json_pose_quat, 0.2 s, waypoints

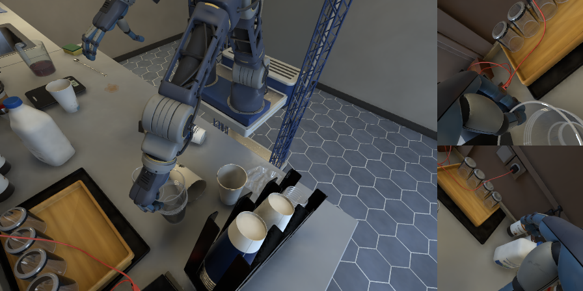R 604 -20 367, 0 0 -100, 100 0 0, 81, tips 13 -31 89, 18 110 90, 3 111 91, -11 111 88. L 764 278 175, -14 -3 -99, -98 -13 15, 0, tips 13 -34 104, 18 -42 105, 3 -42 105, -11 -39 102. Camera 846 536 637, -50 -42 -75, -67 74 3
{"right": {"position": [0.604, -0.020, 0.367], "rotation": [0.001, -0.707, -0.707, 0.001], "gripper": 0.081, "thumb": [0.013, -0.031, 0.089], "index": [0.018, 0.110, 0.090], "middle": [0.003, 0.111, 0.091], "ring": [-0.011, 0.111, 0.088]}, "left": {"position": [0.764, 0.278, 0.175], "rotation": [0.059, 0.750, -0.658, -0.044], "gripper": 0.000, "thumb": [0.013, -0.034, 0.104], "index": [0.018, -0.042, 0.105], "middle": [0.003, -0.042, 0.105], "ring": [-0.011, -0.039, 0.102]}}

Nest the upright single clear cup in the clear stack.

{"right": {"position": [0.604, -0.021, 0.367], "rotation": [0.000, -0.707, -0.707, 0.000], "index": [0.018, 0.111, 0.090]}, "left": {"position": [0.764, 0.279, 0.153], "rotation": [0.058, 0.750, -0.658, -0.044], "thumb": [0.014, -0.046, 0.099], "index": [0.017, -0.033, 0.102], "middle": [0.003, -0.039, 0.104], "ring": [-0.011, -0.038, 0.102]}}
